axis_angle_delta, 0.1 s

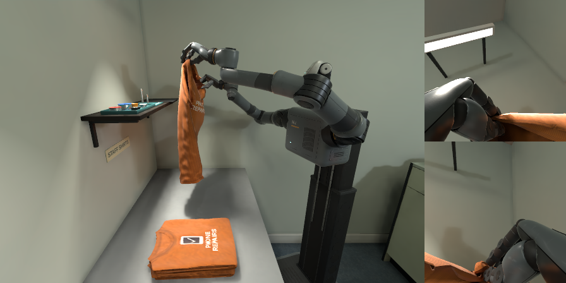R 537 -497 695, 91 1 -41, 35 -57 75, 2, tips 18 30 124, 24 48 124, 6 49 124, -13 48 121. L 651 -189 810, 61 -64 -47, -39 28 -88, 0, tips 16 -38 124, 24 -52 125, 6 -53 126, -13 -47 121. Base. Camera 808 785 722, -26 -92 -29, -96 27 -2

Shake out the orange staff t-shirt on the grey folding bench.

right position: 0.0 0.0 0.0; rotation: -0.76 0.58 0.29 0.1; gripper: 0.0; thumb: 0.2 2.8 -1.0; index: -0.1 -1.7 -0.8; middle: 0.0 -0.9 -0.5; ring: 0.0 0.1 0.0
left position: 0.0 0.0 0.0; rotation: -0.25 0.49 -0.84 0.1; thumb: 0.4 -3.2 -1.4; index: -0.1 1.9 -0.8; middle: 0.0 0.9 -0.5; ring: 0.0 0.0 0.0
base: 0.0 0.0 0.0
